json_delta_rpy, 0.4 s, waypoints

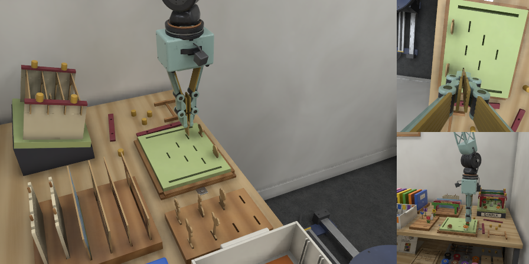R 622 -488 89, 0 1 -100, 100 0 0, 2. Base. Camera 921 273 639, -32 -74 -59, -92 40 1

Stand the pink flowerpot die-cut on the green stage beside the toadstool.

{"arm": {"position": {"x": 0.5, "y": -0.2, "z": -7.7}, "rotation": {"roll": -0.5, "pitch": -0.1, "yaw": 0.0}, "grip": 0.00}}
